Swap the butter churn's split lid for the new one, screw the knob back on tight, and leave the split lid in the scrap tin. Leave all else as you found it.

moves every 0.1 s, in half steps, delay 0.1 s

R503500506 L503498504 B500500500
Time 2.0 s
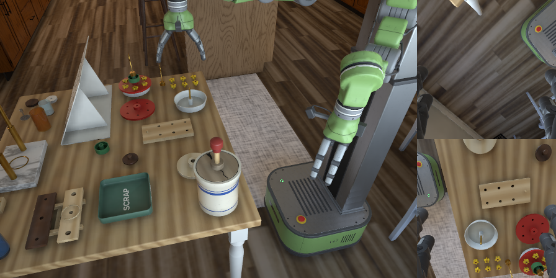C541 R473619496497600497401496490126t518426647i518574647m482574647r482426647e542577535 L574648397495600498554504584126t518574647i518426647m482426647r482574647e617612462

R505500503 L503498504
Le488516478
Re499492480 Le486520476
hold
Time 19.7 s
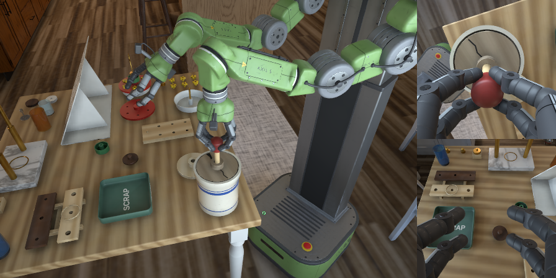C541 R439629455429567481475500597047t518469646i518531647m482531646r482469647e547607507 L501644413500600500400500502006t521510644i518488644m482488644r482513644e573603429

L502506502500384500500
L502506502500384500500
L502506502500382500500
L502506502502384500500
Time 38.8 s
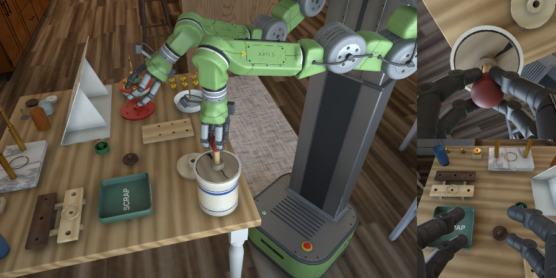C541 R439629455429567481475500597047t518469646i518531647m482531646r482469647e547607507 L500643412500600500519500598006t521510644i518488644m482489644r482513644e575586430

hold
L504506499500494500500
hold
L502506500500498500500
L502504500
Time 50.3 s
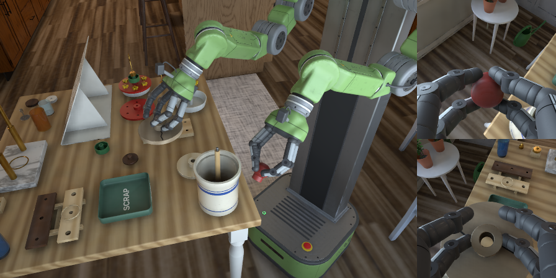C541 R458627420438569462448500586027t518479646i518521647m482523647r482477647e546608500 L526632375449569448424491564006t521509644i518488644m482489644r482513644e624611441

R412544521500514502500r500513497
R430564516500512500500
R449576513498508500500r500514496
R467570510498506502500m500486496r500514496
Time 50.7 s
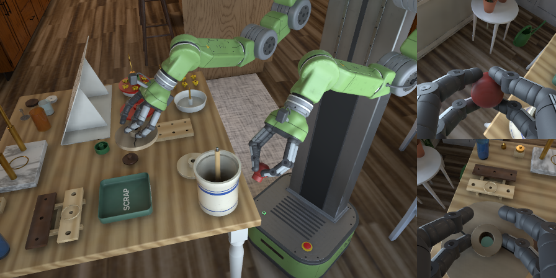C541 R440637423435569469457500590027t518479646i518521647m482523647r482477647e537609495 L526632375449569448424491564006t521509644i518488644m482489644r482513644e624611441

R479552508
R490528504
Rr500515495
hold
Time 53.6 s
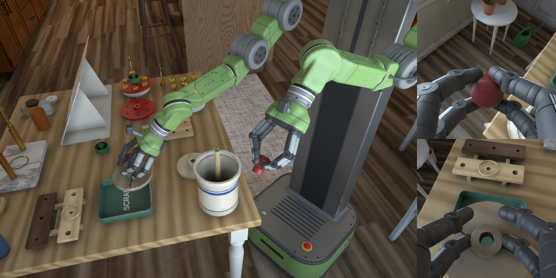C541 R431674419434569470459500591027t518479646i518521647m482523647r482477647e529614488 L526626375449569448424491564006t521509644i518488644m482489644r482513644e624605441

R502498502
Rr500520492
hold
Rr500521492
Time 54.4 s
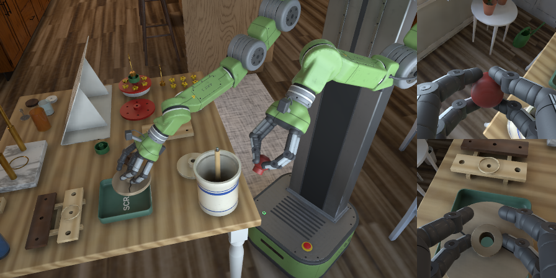C541 R429678418434569470459500591027t518479646i518521647m482523647r482477647e526614486 L526626375449569448424491564006t521509644i518488644m482489644r482513644e624605441

R467558485r500522492
R484550493m500478491
R498540500
R503530504m500477491
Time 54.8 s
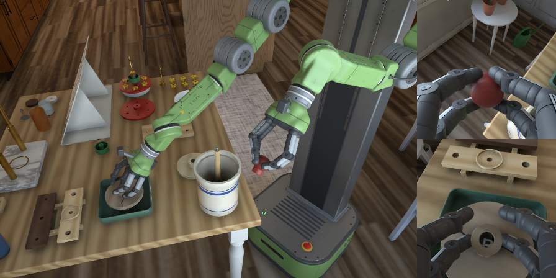C541 R422691415434569470459500591027t518479646i518521647m482523647r482477647e516611478 L526626375449569448424492564006t521509644i518488644m482489644r482513644e624605441

R503516504
Rr500523492
hold
Rm500477491r500523491
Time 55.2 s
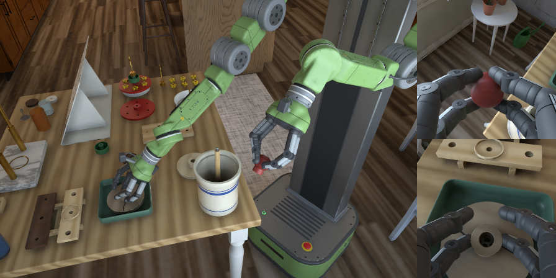C541 R422696415434569470459500591027t518479646i518521647m482523647r482477647e514611476 L526626375449569448424491564006t521509644i518488644m482489644r482513644e624605441

hold
hold
Rm500476491r500524491
R504496501
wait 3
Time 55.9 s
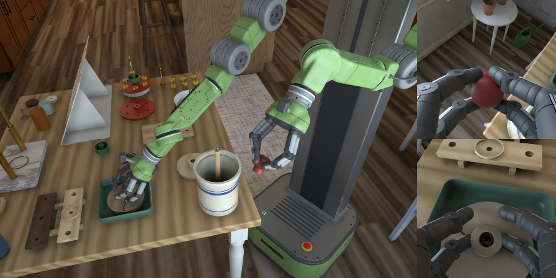C541 R423696415434569470459500591027t518479646i518521647m482522647r482477647e514611476 L526626375449569448424491564006t521509644i518488644m482489644r482513644e624605441

Rt500494500i500506500m500482492r500518492
Rt500488500i500512500m500489494r500512494
Rt500484500i500516500m500496496r500504496
Rt500486500i500515500m500502497r500499497
Rt500491500m500505498r500495498
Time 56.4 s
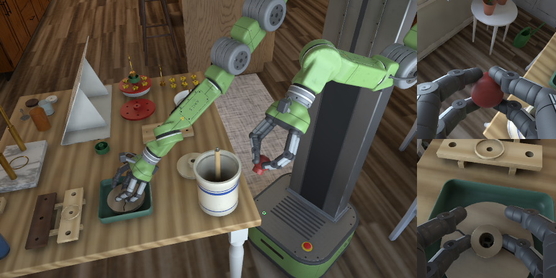C541 R422696415434569470459500591047t518468646i518531647m482523645r482477645e514611476 L526626375449569448424491564006t521509644i518488644m482489644r482513644e624605441

Rm500507500r500493500
Rm500510501r500490501
Rm500512503r500488503
Rm500511502r500489502
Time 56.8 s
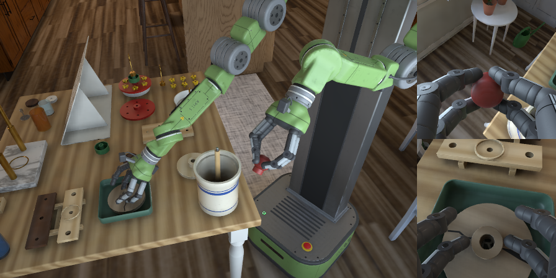C541 R422695415434569470459500591065t518459646i518540647m482530644r482470644e514611476 L526626375449569448424491564006t521509644i518488644m482489644r482513644e624605441

Rm500507502
hold
hold
hold
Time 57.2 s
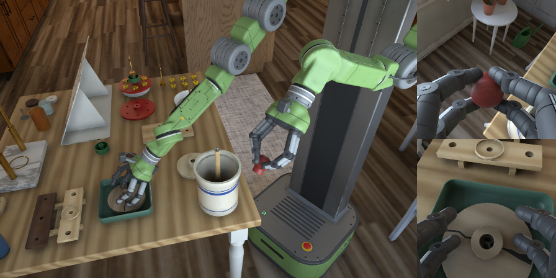C541 R422696415434569470459500591066t518459646i518541647m482541647r482460646e514611476 L526626375449569448424491564006t521509644i518488644m482489644r482513644e624605441

hold
R502470502t500505500i500495500m500495500r500505501
R505438503
R516412511t500505500m500495500
R530398519t500505500i500495500m500495500r500505500
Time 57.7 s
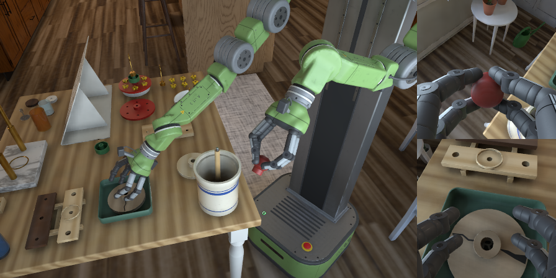C541 R423688415434569470459500591058t518463647i518537647m482537647r482463647e517611479 L526626375449569449424491564006t521509644i518488644m482489644r482513644e624605441

R546400529t500501500i500499500m500499500r500501500
R558414539500498500500t500509499i500487498m500487498r500513498
R576444550t500502500i500498500m500498500r500503500
R589472557t500509498i500487497m500487497r500514497
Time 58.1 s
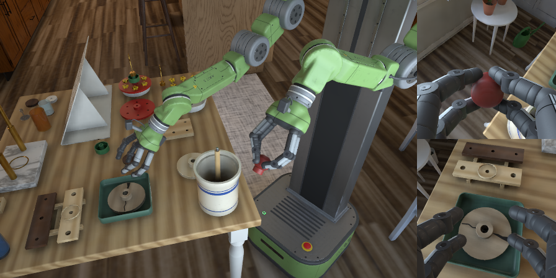C541 R431670421434569469458500591051t518467646i518533647m482533647r482467647e530612490 L526626375449569449424491564006t521509644i518488644m482489644r482513644e624605441

R596492562t500498501i500503501m500503501r500497501
R598498562500500500500
R599500564t500496501r500493501
R599502564502498498500i500503500
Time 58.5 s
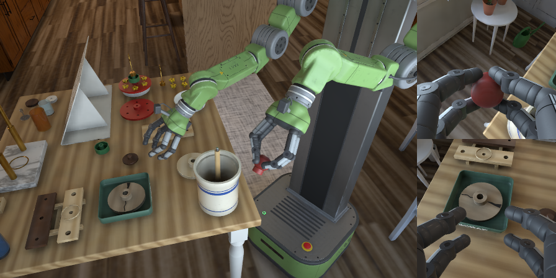C541 R453666435435569469457500590045t518469647i518530647m482530647r482471647e548614505 L526626375449569449424491564006t521509644i518488644m482489644r482513644e624605441

R597512564m500501500
R592524561
R578550551
R562570540
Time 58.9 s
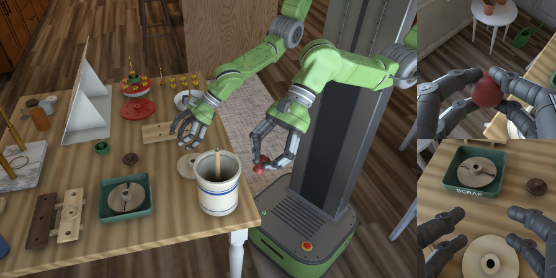C541 R471668446436570469456500590047t518469647i518531646m482531647r482469646e564613521 L526626375449569449424491564006t521509644i518488644m482489644r482513644e624606440

R541570527
R525554516500498500500
R514530508
R507510503
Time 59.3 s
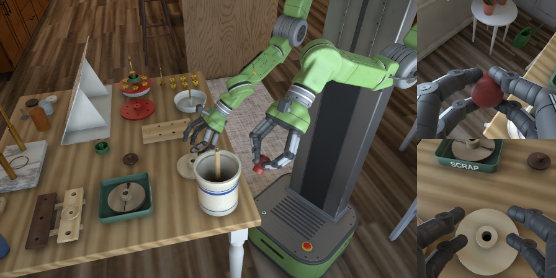C541 R481682453436570468456500590047t518469647i518532646m482531647r482468646e569615528 L526626375449569448424491564006t521509644i518488644m482489644r482513644e624606440

hold
hold
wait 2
R500500500
R498502500
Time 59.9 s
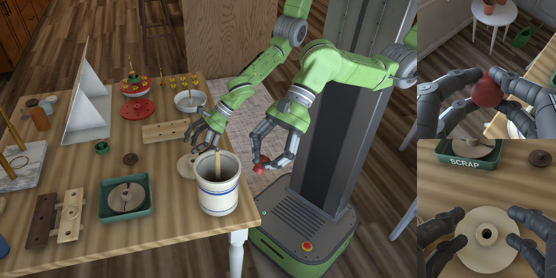C541 R481683453436570468456500590047t518469647i518532646m482531647r482468646e570615528 L526626375449569448424491564006t521509644i518488644m482489644r482513644e624606441

hold
hold
hold
R491522495
R482544489
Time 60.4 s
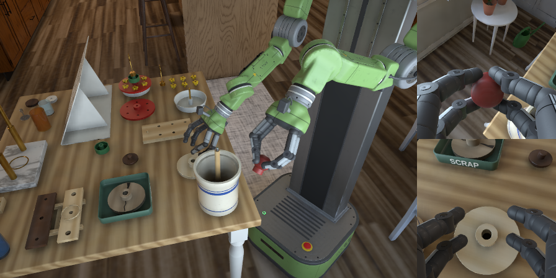C541 R481683453436570468456500590047t518469647i518532646m482531647r482468646e569615528 L526626375449569448424491564006t521509644i518488644m482489644r482513644e624606441

R482548489
R486542492
R493538497
R500532500
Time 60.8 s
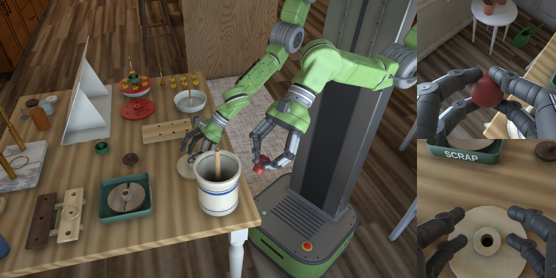C541 R477691451436570468456500590047t518469647i518532646m482531647r482468646e566619523 L526626375449569448424491564006t521509644i518488644m482489644r482513644e624606441

R504518501
R502504502
hold
hold
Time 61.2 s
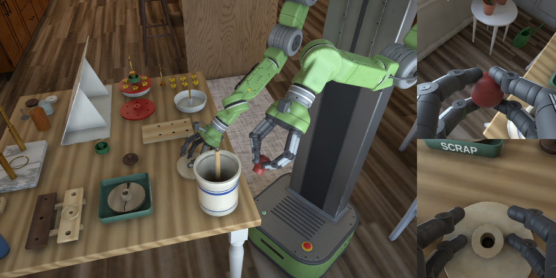C541 R477697450436570468456500590047t518469647i518532646m482531647r482468646e565621522 L526626375449569448424491564006t521509644i518488644m482489644r482513644e624605441

Rt500503500i500498500m500497500r500503500
Rt500505500i500492500m500495500r500508500
Rt500505500i500490500r500510500
Rt500505500i500495500m500495500r500505500
Rt500505500i500495500m500495500r500504500
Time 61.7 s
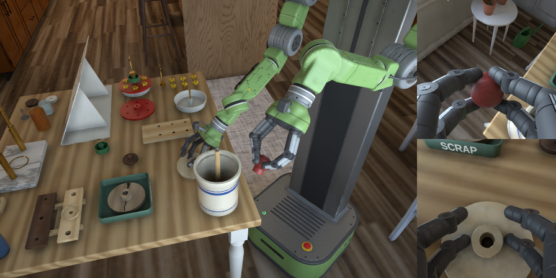C541 R477697450436570468456500590038t518473647i518526646m482528647r482474647e565621522 L526626375449569448424491564006t521509644i518488644m482489644r482513644e624606441

Rt500505500i500498500m500495500r500499500
Rt500506498i500489497m500489497r500511497
Rt500515494i500477491m500476491r500525490
Rt500519491i500470486m500469486r500533485
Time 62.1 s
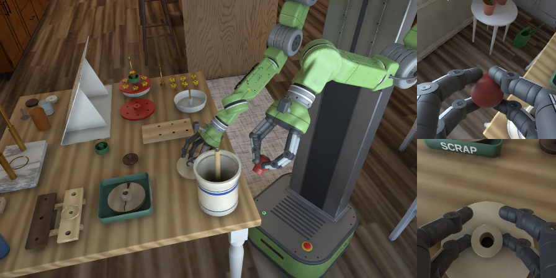C541 R477697450436570468456500590027t518479646i518521646m482524647r482476647e565621522 L526626375449569448424491564006t521509644i518488644m482489644r482513644e624606441

Rt500512495i500482492m500474489r500527489
Rt500489505i500518507m500498501r500501501
hold
Ri500518507
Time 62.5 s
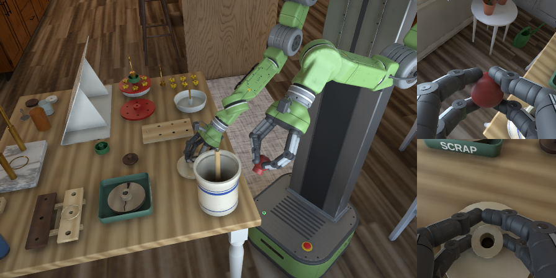C541 R477697450436570468456500590000t518489642i518503640m482523646r482478646e565621522 L526626375449569448424491564006t521509644i518488644m482489644r482513644e624606441

Rm500496500
Rm500495499
Rr500504499
Rm500495498r500505499
Rm500494498
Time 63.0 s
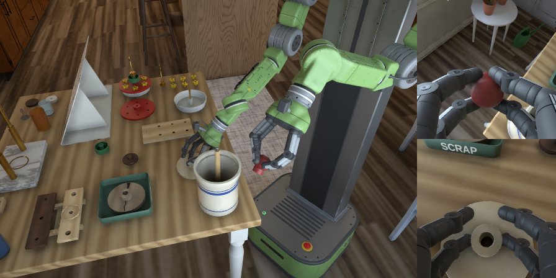C541 R477697450436570468456500590027t518479647i518521647m482524648r482476647e565621522 L526626375449569448424491564006t521509644i518488644m482489644r482513644e624606441

Rr500506499
Rr500506498
Rm500494498r500507498
R502482500m500493498
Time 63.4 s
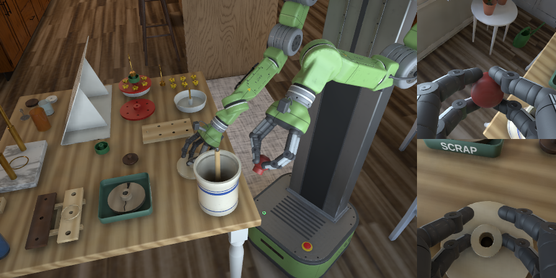C541 R477697450436570468456500590027t518479647i518521647m482523647r482476647e565621522 L526626375449569448424491564006t521509644i518488644m482489644r482513644e624606441

R502462500r500508498
R502442498
R503434495m500492498
R506420491r500509498
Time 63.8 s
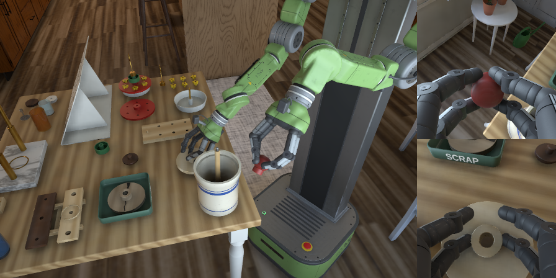C541 R477688450436570468456500590027t518479647i518521647m482523647r482476647e566619523 L526626375449569448424491564006t521509644i518488644m482489644r482513644e624606440

R508406488500498500500m500491498
R510394486500496500500r500509497
R509390484500496502500r500510497e506492511 Le500498500
R509390484m500490497
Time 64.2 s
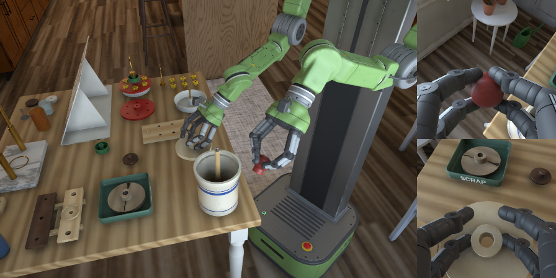C541 R479668448436570467454500589027t518479647i518521647m482524647r482477647e568613526 L526626375449569448424491564006t521509644i518488644m482489644r482513644e624606440

R509390484500498500500r500510497
R511390484500496500500m500489497
R509392484500496500500r500511497
R509390484500496500500
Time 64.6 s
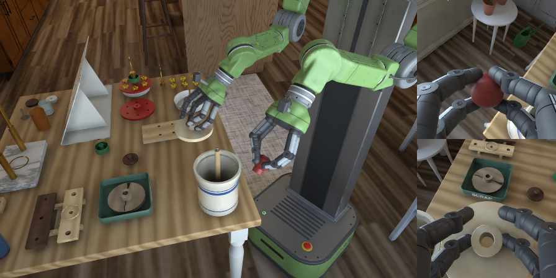C541 R481648445437570466452500588027t518479647i518521647m482523647r482477647e567610527 L526626375449569448424491564006t521509644i518488644m482489644r482513644e624605441

R511390484m500488497
R513392481500496500500m500488496
R516396475500492500500r500512496
R527414455500484500500
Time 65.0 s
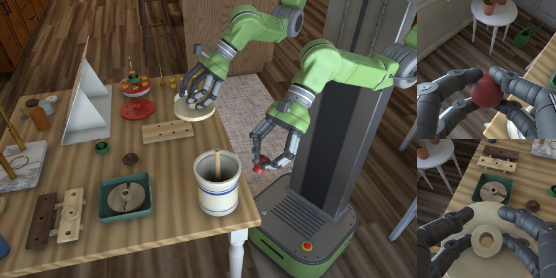C541 R483623440438569463449500586027t518479647i518521647m482523647r482477647e564605524 L526626375449569448424491564006t521509644i518488644m482489644r482513644e624605441

R539438434500476500500m500487496
R549474420500470500500r500513496
R550506416500468500500
R545540423500472500500
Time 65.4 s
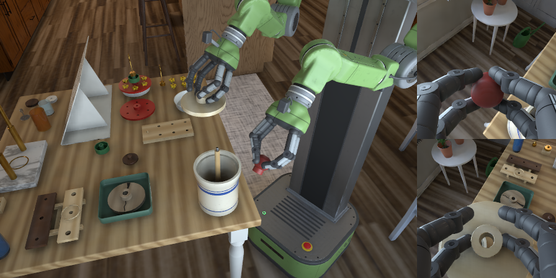C541 R492613426445570453435499576027t518479647i518521647m482523647r482477647e559601517 L526626375449569448424491564006t521509644i518488644m482489644r482513644e624605441

R538566437498480500500m500486496
R527576457498488498500r500514496
R520572474498494498500
R512562488m500485495
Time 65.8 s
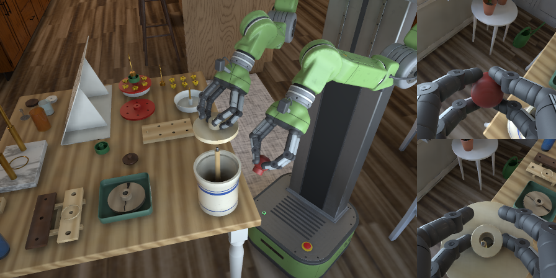C541 R499626413452570447426500567027t518479647i518521647m482523647r482477647e557605514 L526626375449569448424491564006t521509644i518488644m482489644r482513644e624605441

R506550497500498500500
R502530502r500515495
Rm500485495
R500500502m500484495
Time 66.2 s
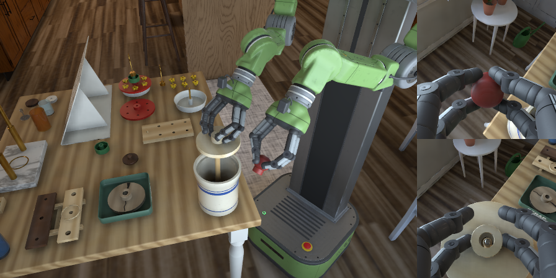C541 R500635412452570447425500566027t518479647i518521647m482523647r482477647e558609515 L526626375449569448424491564006t521509644i518488644m482489644r482513644e624605441

Rr500516495
hold
R502498502
R500506500m500483495
R498516498r500517495
R498520498
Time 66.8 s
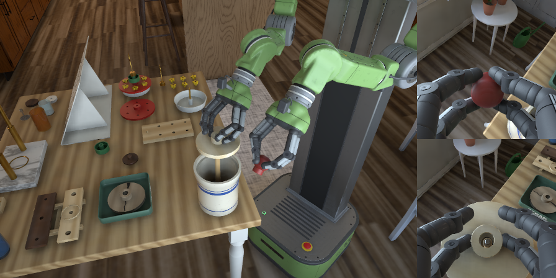C541 R500636412453570446425500566027t518479647i518521647m482523647r482477647e558609515 L526626375449569448424491564006t521509644i518488644m482489644r482513644e624605441

R500518498r500517494
R500518502m500482494
R500518502r500518494
R500524502
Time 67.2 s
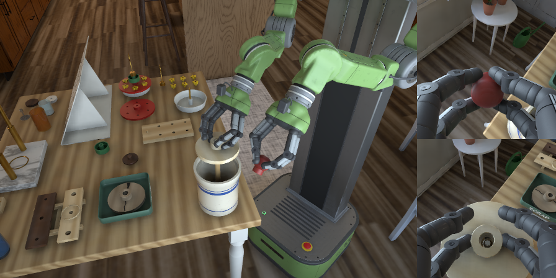C541 R499640411453570447425500566027t518479647i518521647m482523647r482477647e558610515 L526626375449569448424491564006t521509644i518488644m482489644r482513644e624605441

R502530502
R500538500
R500548500m500481494
R500546500r500519494
